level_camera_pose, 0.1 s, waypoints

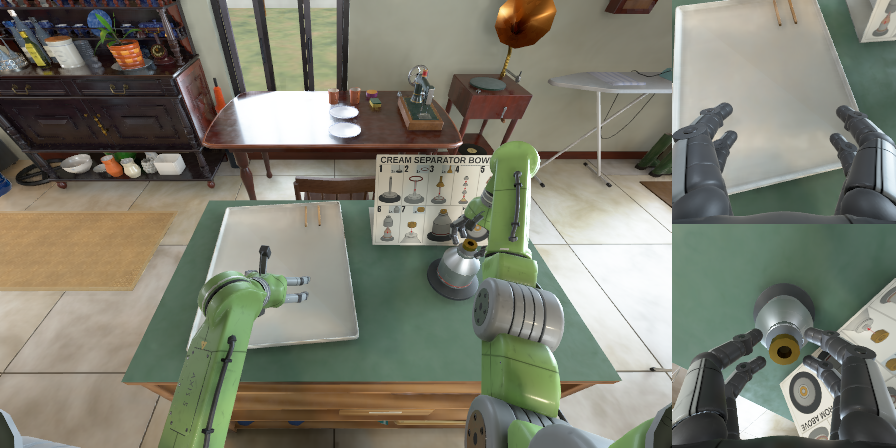R 359 563 473, 0 100 0, -65 0 76, 46, tips 19 -31 147, 18 31 147, -18 31 147, -18 -31 147. L -140 585 364, 9 78 61, 99 0 -14, 116, tips 19 66 147, 18 -66 147, -18 -66 147, -18 66 146. Base. Camera 734, 0 72 70, 100 0 0
R590641368500600500435500576046t500500500i500500500m500500500r500500500 L465646341509578561599500486116t500500500i500500500m500500500r500500500 B500500500

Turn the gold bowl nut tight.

R590641368500600500401500517046 L465646341509578561599499486116t499500501r500500501
